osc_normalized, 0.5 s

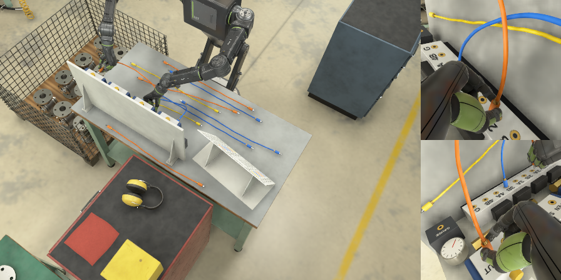R 623 -308 1032, 63 -42 -65, -5 82 -57, 2, tips 14 35 124, 16 60 125, 7 45 62, -10 44 56, -22 41 51. L 627 6 874, 67 28 -69, 5 91 42, 3, tips 15 -34 124, 16 -59 126, 7 -45 63, -10 -43 56, -22 -42 51. Base. Camera 1391 815 2550, -42 -23 -88, -54 84 3

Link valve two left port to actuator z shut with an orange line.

[0.090, -0.039, -0.056, -0.007, 0.018, -0.043, 1.00, 0.000, 0.000, 0.000, 0.000, 0.000, 0.000, 0.000, 0.000, 0.000, 0.000, 0.000, 0.000, 0.000, 0.000, 0.000, 0.085, 0.039, -0.075, -0.003, 0.024, 0.012, 1.00, 0.000, 0.000, 0.000, 0.000, 0.000, 0.000, 0.000, 0.000, 0.000, 0.000, 0.000, 0.000, 0.000, 0.000, 0.000, 0.000, 0.000, 0.000]
